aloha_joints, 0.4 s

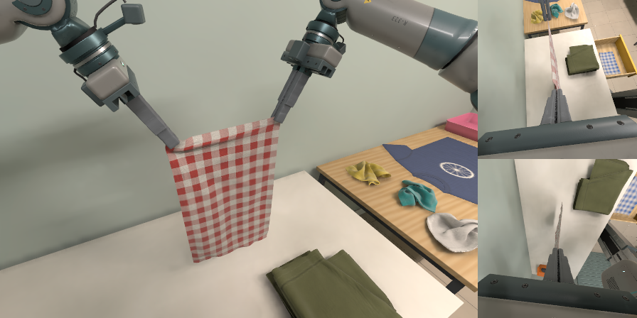R joints 113 41 -88 82 -51 95 -57, 609 -185 1342, -13 44 -89, -96 -28 0, 2. L joints 117 39 -85 110 116 -75 1, 538 62 1338, 13 -44 -89, -96 -28 -1, 2. Torso joints 805. Base. Head -9 34. Camera 144 -14 1548, 82 -13 -56, -16 -99 0
[2.037, 0.676, -1.485, 1.914, 2.033, -1.314, 0.017, 0.01, 1.977, 0.712, -1.541, 1.430, -0.883, 1.656, -0.995, 0.01, 0.805, 0.000, 0.000, 0.000, -0.157, 0.594]

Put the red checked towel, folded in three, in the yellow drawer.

[2.022, 0.707, -1.466, 1.928, 2.037, -1.283, 0.010, 0.00, 1.978, 0.713, -1.535, 1.420, -0.877, 1.662, -1.000, 0.00, 0.805, 0.000, 0.000, 0.000, -0.157, 0.596]
